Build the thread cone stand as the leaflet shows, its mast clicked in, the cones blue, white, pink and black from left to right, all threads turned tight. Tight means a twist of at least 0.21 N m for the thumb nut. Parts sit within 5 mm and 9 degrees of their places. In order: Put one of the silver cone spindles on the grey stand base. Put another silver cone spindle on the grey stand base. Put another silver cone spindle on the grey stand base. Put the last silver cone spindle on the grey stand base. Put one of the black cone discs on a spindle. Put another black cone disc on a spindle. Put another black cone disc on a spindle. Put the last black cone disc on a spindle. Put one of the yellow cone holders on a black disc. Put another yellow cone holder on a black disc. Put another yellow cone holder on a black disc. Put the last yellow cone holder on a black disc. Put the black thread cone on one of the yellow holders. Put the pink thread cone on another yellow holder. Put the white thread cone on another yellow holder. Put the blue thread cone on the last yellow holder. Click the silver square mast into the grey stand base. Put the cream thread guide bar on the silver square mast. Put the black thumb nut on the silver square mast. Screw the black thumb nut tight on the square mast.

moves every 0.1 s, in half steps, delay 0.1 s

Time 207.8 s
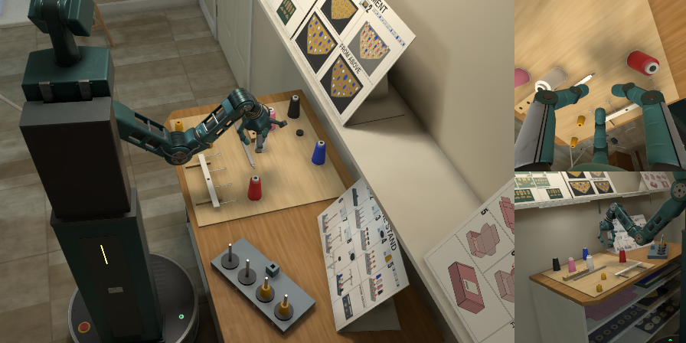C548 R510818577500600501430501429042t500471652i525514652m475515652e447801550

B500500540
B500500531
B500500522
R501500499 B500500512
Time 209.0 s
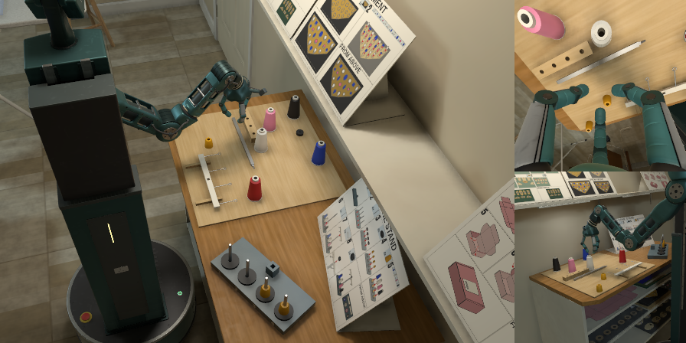C548 R494818614500600501439501421042t500471652i525514652m475515652e435801580

B517500500
hold
hold
hold
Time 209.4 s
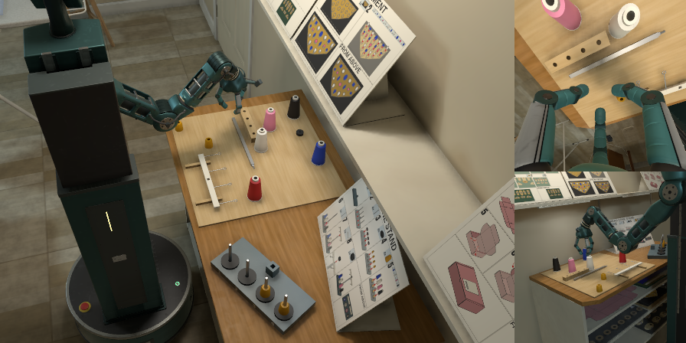C548 R492818620500600501439501421042t500471652i525514652m475515652e433801584

hold
hold
R487510496500496500500
R476520485500494500500
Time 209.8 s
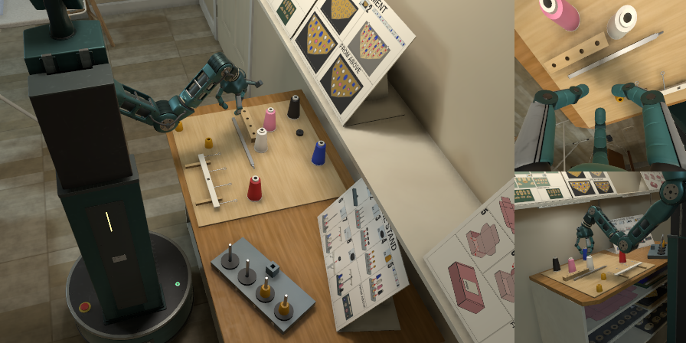C548 R492818620500600501439501421042t500471652i525514652m475515652e433801584

R459534474499490501500
R443544470499484501500
R430552465497482500500
R426552464499480499500
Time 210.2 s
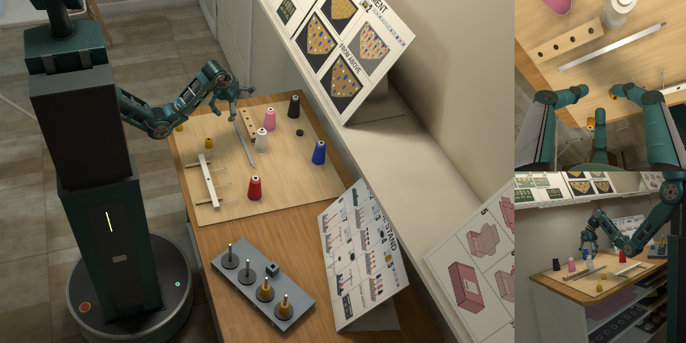C548 R484825615500600501445500416042t500471652i525514652m475515652e427808580

R432552464500482500500
R443552470499486501500
R466550483499492501500
R486542495
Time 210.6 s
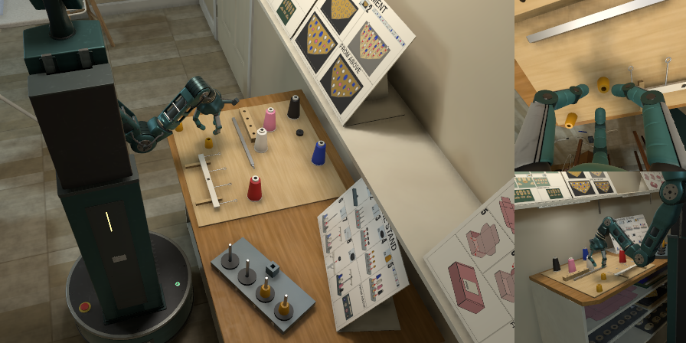C548 R469837607501600500457500410042t500471652i525514652m475515652e411819573

R497524500
R500510500
hold
hold
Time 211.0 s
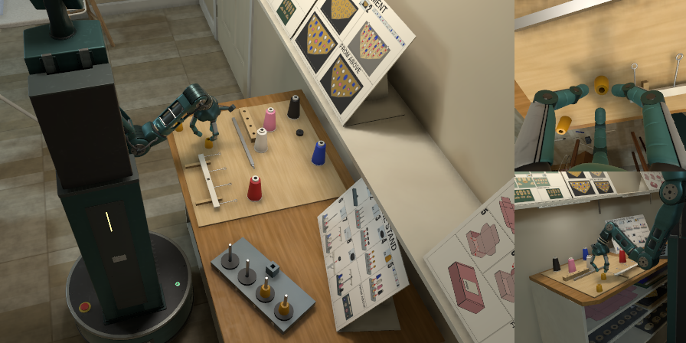C548 R468841607500600500457500410042t500471652i525514652m475515652e409820572

R501510499
R501522496
R501536496
R501540499
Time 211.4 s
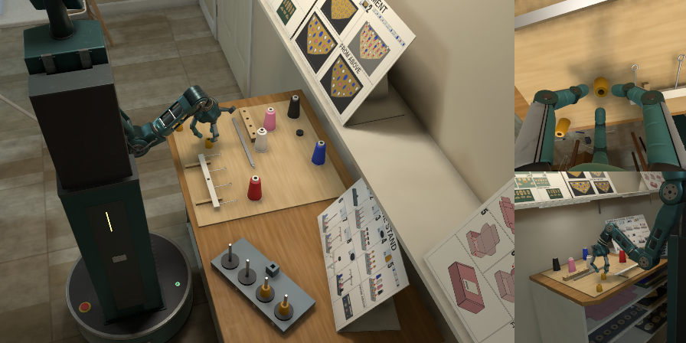C548 R468844607500600500457500410042t500471652i525514652m475515652e408820571

R500536500
R500528500
R499516499
hold
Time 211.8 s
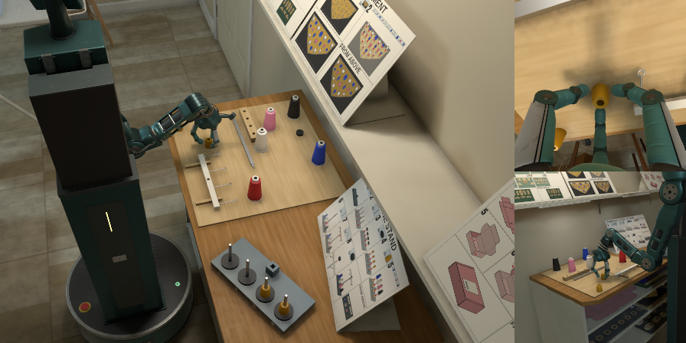C548 R469851607500600500457500410042t500471652i525514652m475515652e405822570

hold
Rt500503500i499499500m502499500
Rt500508500i494496500m507496500
Rt500511500i491495500m509495500
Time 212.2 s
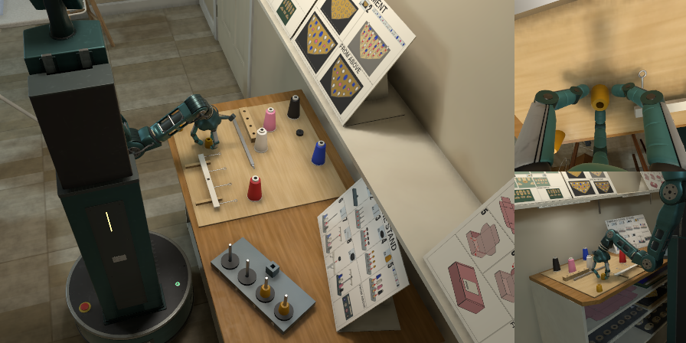C548 R469852606500600500457500410036t500474652i523513652m477513652e405822570

Rt500502499i498499499m503498499
Rt500506498i492495497m508495497
Rt500511495i487492493m513492493
R500498500
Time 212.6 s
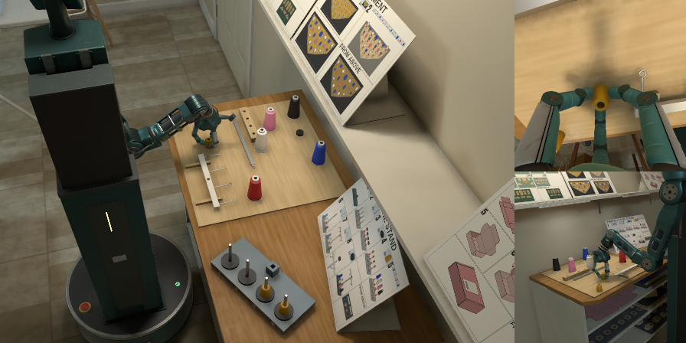C548 R468852606500600500457500410024t500480652i518510651m483510651e405822570

R500488500i487493494m512493494
R500474500m512493494
R501460501t500510496m513493494
R500454500i486492494
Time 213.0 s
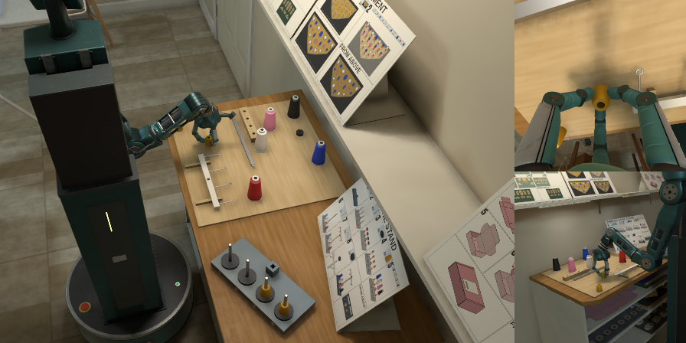C548 R469847606500600500457500410023t500481651i518510651m483510651e406821571

R500456500i486492493
R500466500m513492493
R500482500t500511495i485492493m514492493
hold
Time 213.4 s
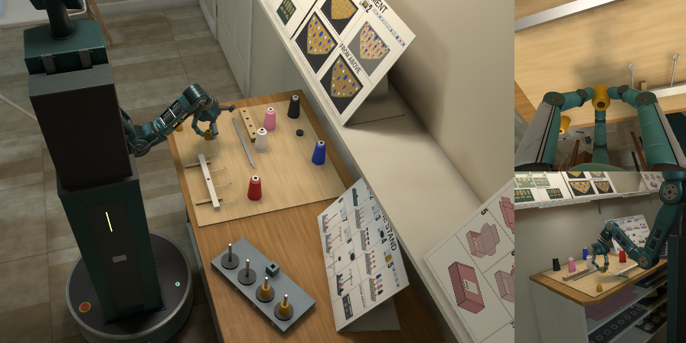C548 R469840607500600500457500410023t500481652i518510651m483510651e409820572

hold
R516492507500502500500
R534484514500506500500
R558474520500510500500
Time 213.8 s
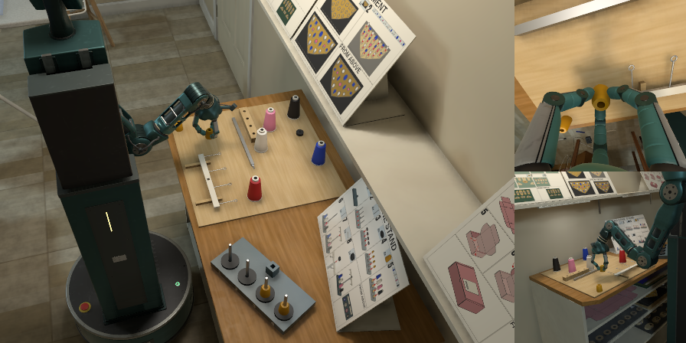C548 R472838608500600500455500411023t500481652i518510651m483510651e413818573

R574468525500512500500
R584458529501514499500
R587450529501516499500
R585444527500516497500
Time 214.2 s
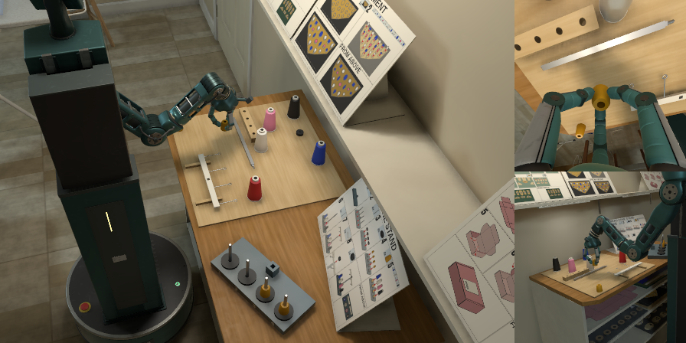C548 R488830613500600500447500415022t500481652i518510651m483510651e427808579

R581440526501514496500
R575438526501514496500
R567440523501514496500
R553450518500510497500
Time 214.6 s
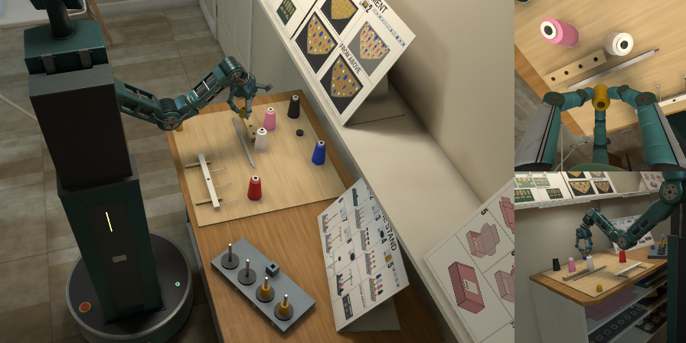C548 R503819618501600500439501421022t500481652i518510651m483510651e437798583

R536464512500508497500
R517480505
hold
R500500500501500499500
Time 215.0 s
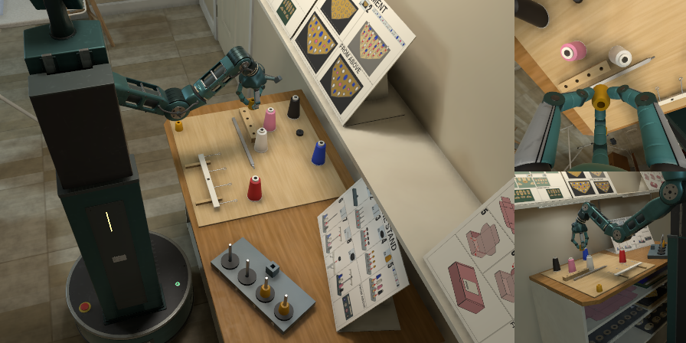C548 R509813620502600500435502424022t500481652i518510651m483510651e443789586

hold
hold
B500500495
B500500487
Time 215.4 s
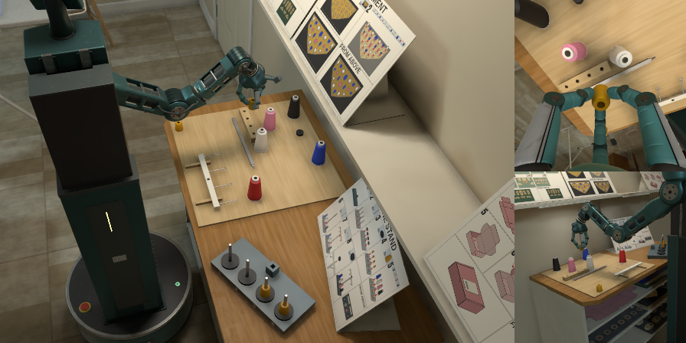C548 R510813620503600501435502424022t500481652i518510651m483510651e443789586

B500500478
R501500499 B500500469
Ri485491492m514493493 B500500460
R501498496 B500500451
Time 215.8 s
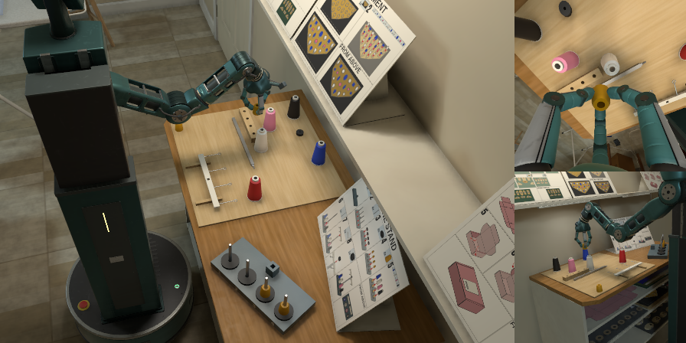C548 R515813611503600500430502428022t500481652i518510651m483510651e446789582

B500500444
Rm514493493 B500500438
R500500500m514493493 B500500432
Rm514494493 B500500426
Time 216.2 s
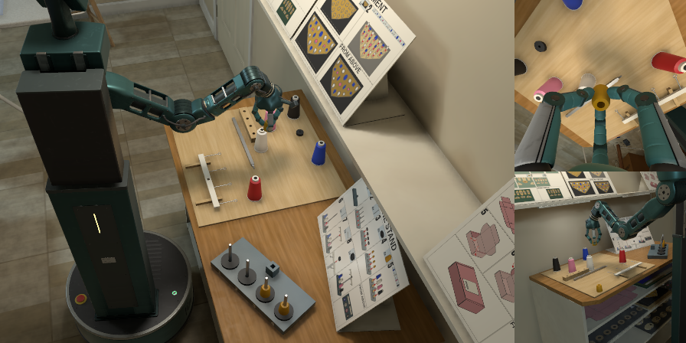C548 R524813588503600500419502441022t500481652i518510651m483510651e451789572

Rm514494493 B500500421
Rm514494493 B500500418
R500500497m514494493 B500500416
Rm514494493 B500500414
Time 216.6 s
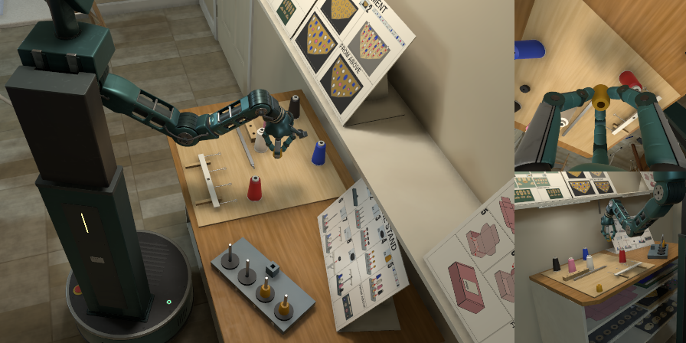C548 R532813555503600499408502461022t500481652i518510651m483510651e457789556

Rm514494493 B500500414
Rm514494493 B500500414
Rm514494493 B500500416
Rm514494493 B500500418
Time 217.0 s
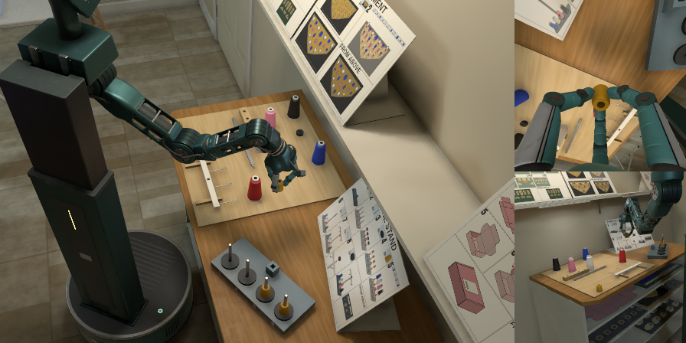C548 R530813513502600499401502488022t500481652i518510651m483510651e458789533

Rm514494493 B500500423
Rm514494493 B500500427
R500498503m514494493 B500500432
Rm514494493 B500500439
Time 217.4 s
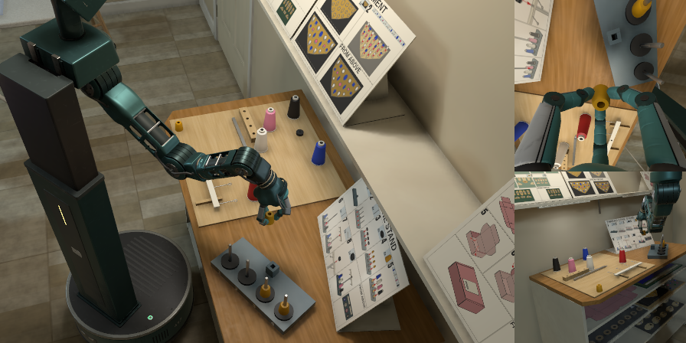C548 R522813486502600498400502507022t500481652i518510651m483510651e455789521

Rm514494493 B500500447
Ri484491491m514494493 B500500454
R500500503m514494493 B500500462
Rm514494493 B500500471
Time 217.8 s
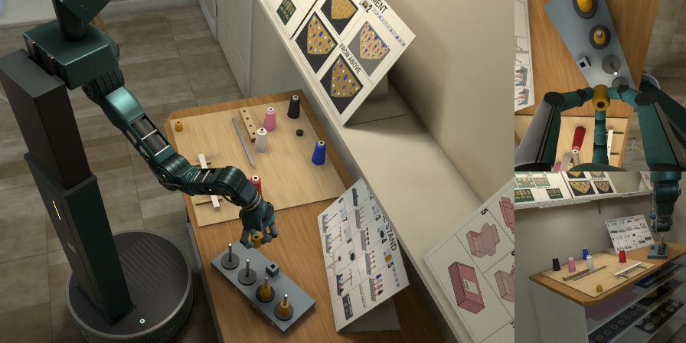C548 R512813466502600498402502522022t500481652i518510651m483510651e451789509

Ri484492492m514494494 B500500480
Rm514494494 B500500489
R501500501m514494493
Rm514494493
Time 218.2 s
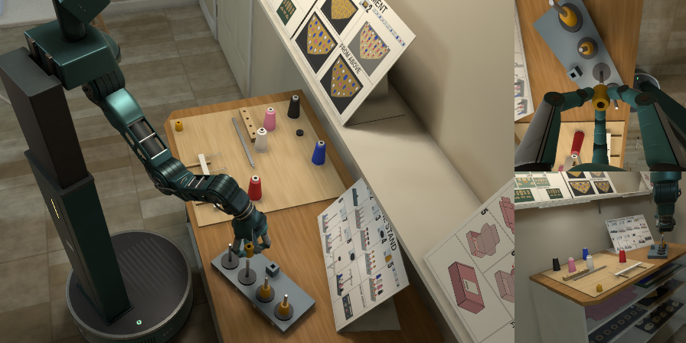C548 R508813459502600498404502527022t500481652i518510651m483510652e449789505

Ri484492492m514494493
Ri484492492m514494493
Ri484492492m514494493
Ri484492492m514494493
Ri484492492m514494493
Ri484492492m514494493
Ri484492492m514494493
Ri484492492m514494493
R500502500i484492492m514494493
R499512499i484492492m514494493
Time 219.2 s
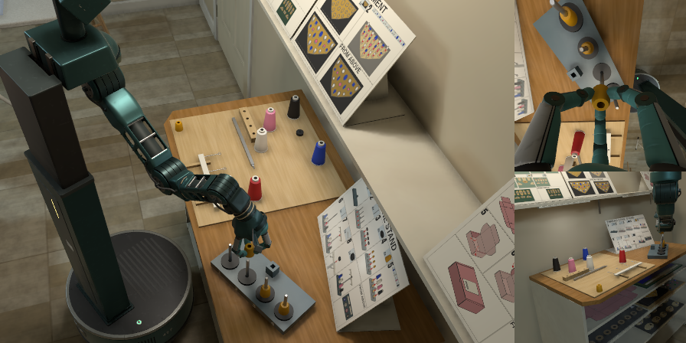C548 R508813460502600498404502527022t500481652i518510651m483510652e449789505

R497522500i484492492m514494493
R497528500500502500500i484492492m514494493
R499528499i484492492m514494493
R499518499i484492492m514494493
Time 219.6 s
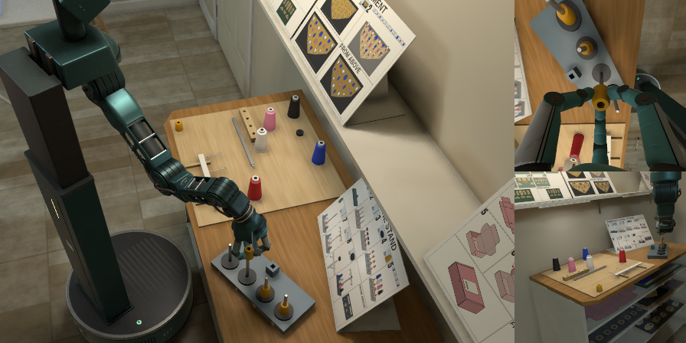C548 R508817460502600498404502527022t500481652i518510651m483510652e448791506

Ri484492492m514494493
R500500500i484492492m514494493
Ri484492492m514495493
R500502500i484492491m514495493
R499512501i484492491m514495493
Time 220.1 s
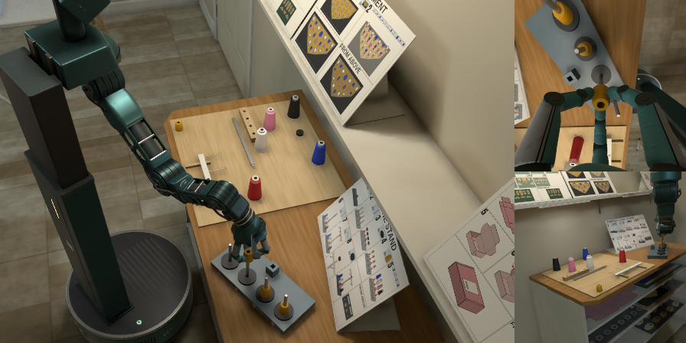C548 R508820459502600498404502527022t500481652i518510651m483510651e448792506

R499524501501500501500i484492491m514495493
R499528501i484492492m514495493
R499530501i484492492m514495493
R500544500i484492492m514495493
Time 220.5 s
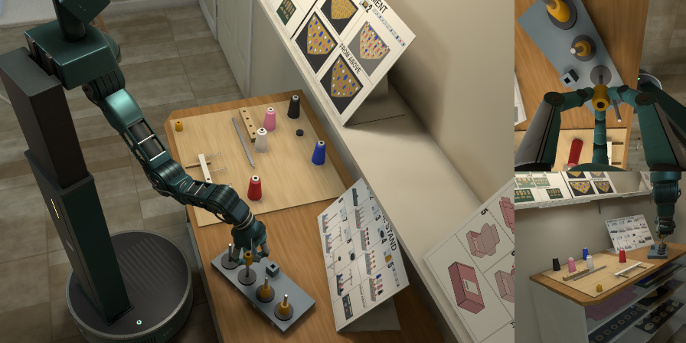C548 R508824460501600498404501527022t500481652i517510651m483510651e447793507

R500562500i484492492m514495493
R500574500i484492492m514495493
R500576500i484492492m514495493
R501560499i484492491m514495493
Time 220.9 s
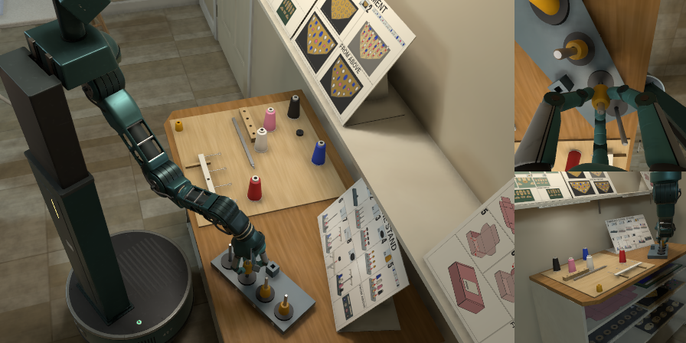C548 R508837459501600498404501527022t500481652i518510651m483510651e445797509

R500540500i484492491m514495493
R500518500i484492492m514495493
Ri484492492m514495493
Ri484492492m514495493
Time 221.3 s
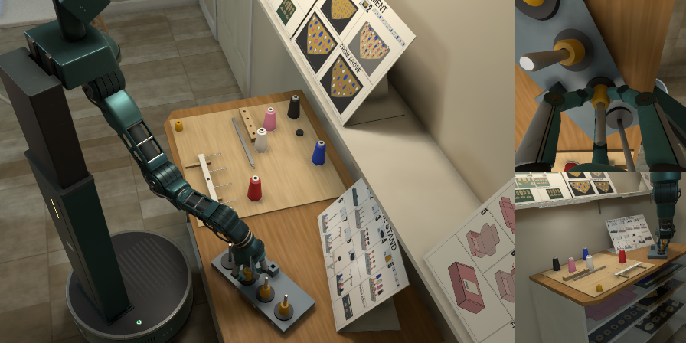C548 R508845459501600498404502527022t500481652i517510651m483510651e444799510

Ri484492492m514495493
Rt500508496i488494494m511496495
Rt500503499i496498498m504499499
Rt500499500i501500500m499500500
Rt500499500
Rt500498500i501501500m499501500
Rt500498500i502501500m498501500
Rt500494500i504503500m495503500
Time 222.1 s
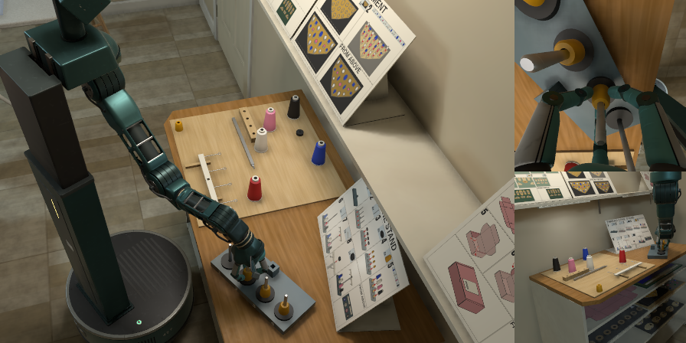C548 R508845459501600498404502527028t500478652i520512652m481511652e444799510

Ri505503500m495503500
Rt500496500i503502500
Ri501501501
R500498500
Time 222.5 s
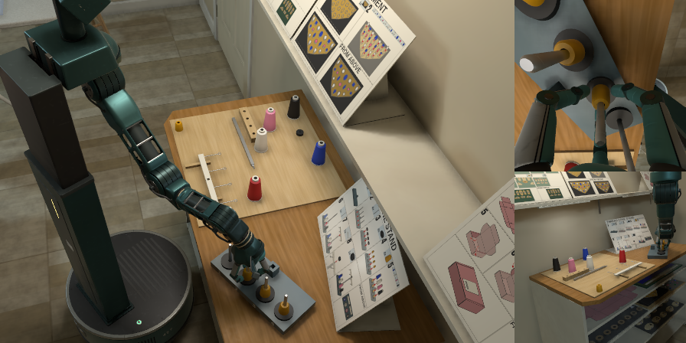C548 R508845459501600498404502527038t500473652i524514652m476514652e444799510

R500480500t500499501
R500458500t500498500i501501500m498501500
R501430501
R500412506t500499500
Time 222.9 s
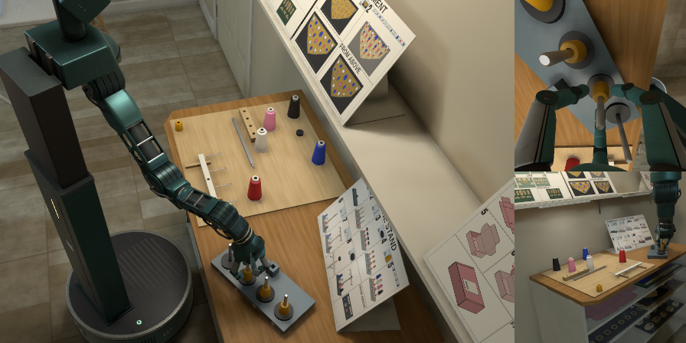C548 R508839459501600498404502527041t500471652i525514652m475514652e444798510

R497406525500496494500
R496414550501490490500
R494432578503486486500
R490448596503484483500
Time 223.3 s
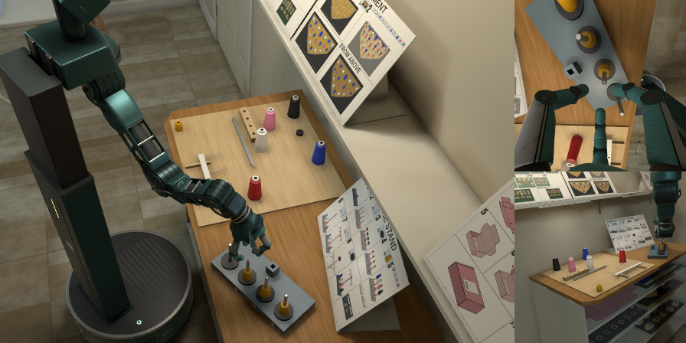C548 R508820466507600498403507523042t500471652i525515652m474515652e445797510

R479462605500482483500
R474466606500480483500
R477474609501478487500
R486484612500476492500
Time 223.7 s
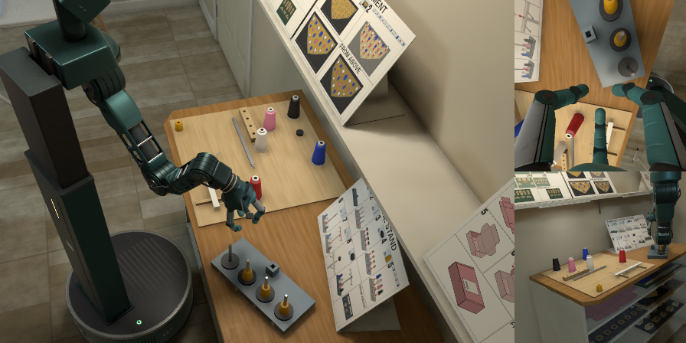C548 R504812488520598499403520510042t500471652i525515652m474515652e441806518

R503500612500474497500
R518512610501472501500
R523518611501470504500
R521518610501470504500
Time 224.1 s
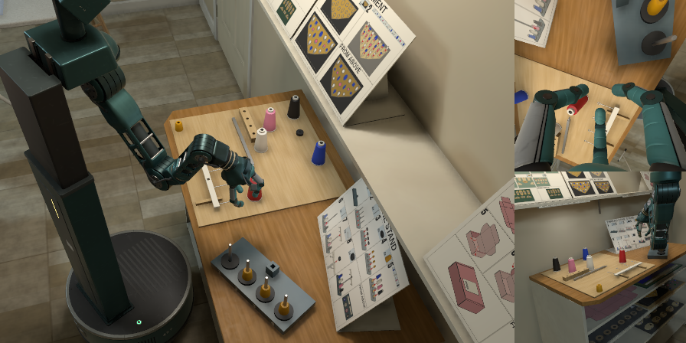C548 R505812511521598502403522492042t500471652i525515652m474515652e440811528

R514518612501470504500
R508518612499470504500
R503518612499470504500
R497518612499470504500
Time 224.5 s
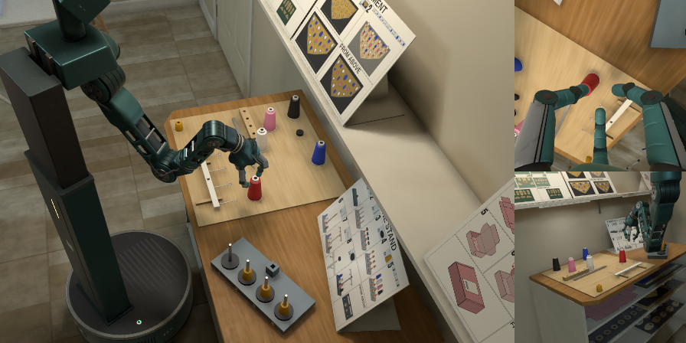C548 R507816537517598506407518468042t500471652i525515652m474515652e441814541

R491518612500468503500
R487518610500468503500
R479518608499468504500
R473516608499470504500
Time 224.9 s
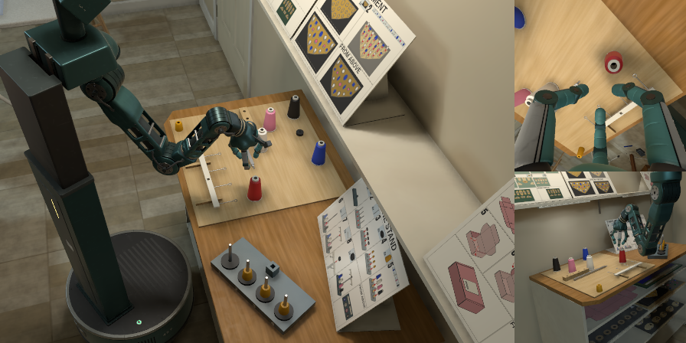C548 R505820557513599508415515450042t500471652i525515652m474515652e440815548

R466518606499468504500
R459518605497468503500
R453516602497468503500
R447516600499468504500
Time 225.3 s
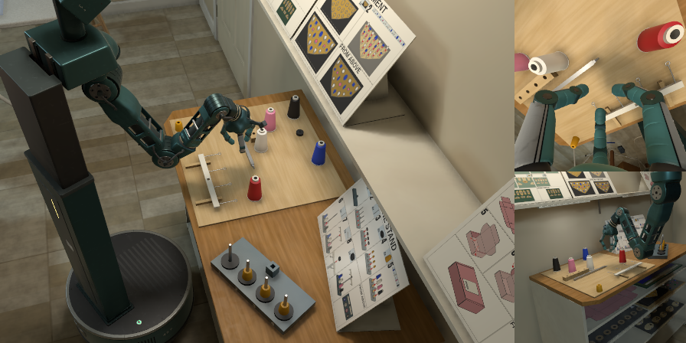C548 R498823579509599508428512432042t500471652i525515652m474515652e437817557

R443516595499466504500
R436518591497466503500
R432516587497466503500
R426516584497466503500
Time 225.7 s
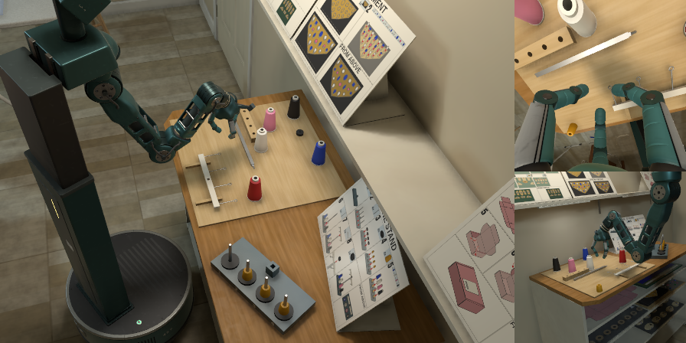C548 R485827599505600507446508416042t500471652i525515652m474515652e432819565

R420516579497464503500
R415516573497464503500
R410516566497464503500
R407516561496464501500
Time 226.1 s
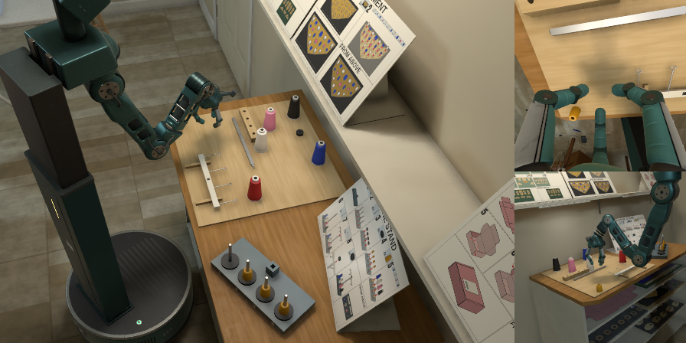C548 R468830615502600505469505405042t500471652i525515652m474515652e424821570

R403516554496464501500
R400516548496462501500
R401520541497464503500
R410524532497468503500
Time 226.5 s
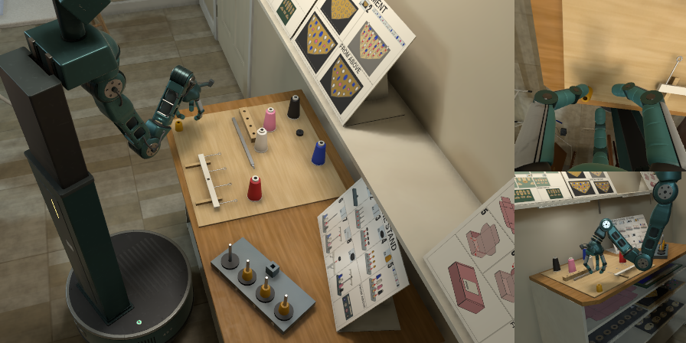C548 R445834627501600501499501400042t500471652i525515652m474515652e414823573

R444534518499480501500
R477540506
R497530500501498501500
hold
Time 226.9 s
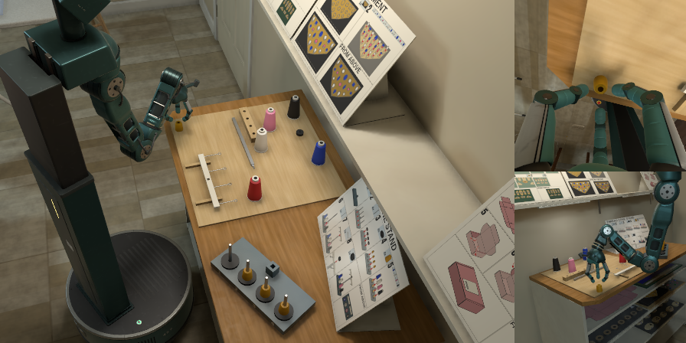C548 R437841629500600500508500400042t500471652i525515652m474515652e409824570

hold
hold
R499510499
R499524499
R499536499
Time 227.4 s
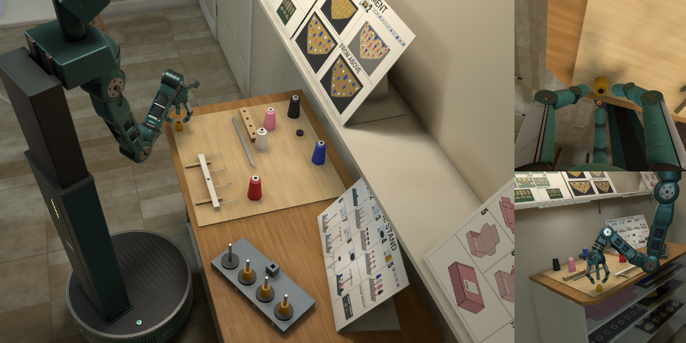C548 R438842629500600500508500400042t500471652i525515652m474515652e409825569

R500540500
R500536500
R500528500
R501516499
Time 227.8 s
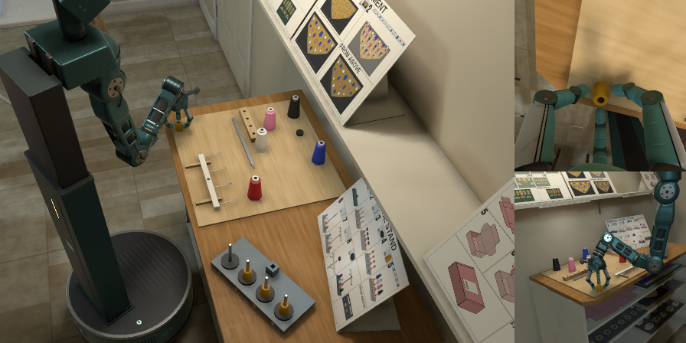C548 R437850629500600500508500400042t500471652i525515652m474515652e405826565

hold
R500500500
Rt500503500i498499500m501499500
Rt500508500i493496500m506496500
Rt500511500i490494500m509495500
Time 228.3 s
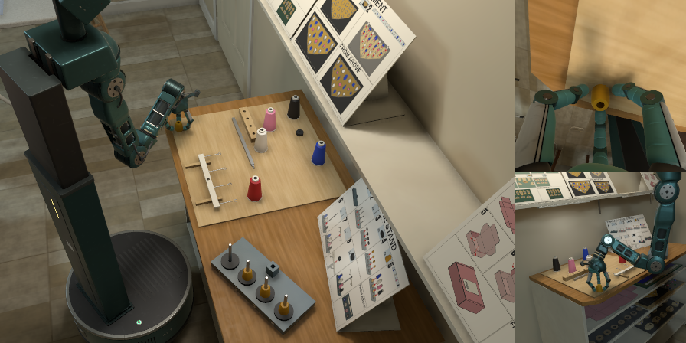C548 R438852629500600500508500400041t500471652i525515652m475515652e405826564

Rt500505500i496497500m508495500
Rt500504500i496497500m504498500
Rt500503499i496498498m502499499
Rt500507497i491495496m507496497
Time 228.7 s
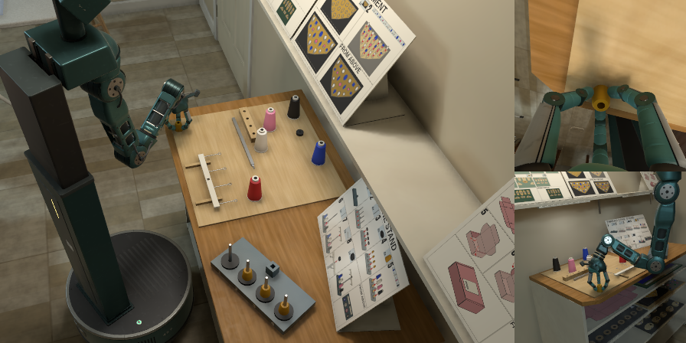C548 R437852629500600500508500400026t500479653i519511653m481511653e405826564

Rt500510495i487493493m511494494
R500498500
R500488500m511494494
R500474500t500509496i487493494
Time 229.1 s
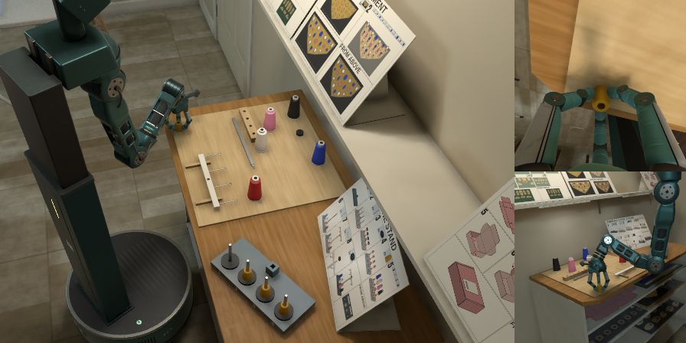C548 R437852629500600500508500400023t500481652i517510652m482510652e405826564

R500460500m511493494
R500454500t500510496i487492493
R500458500m512493494
R500466500i486492493
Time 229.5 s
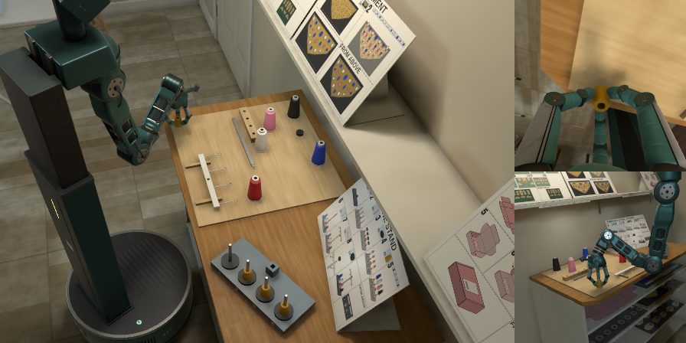C548 R437844629500600501508501400023t500481652i517510652m482510652e407825567

R500482500
Rt500511495
R500500500i485491492m513493493
hold
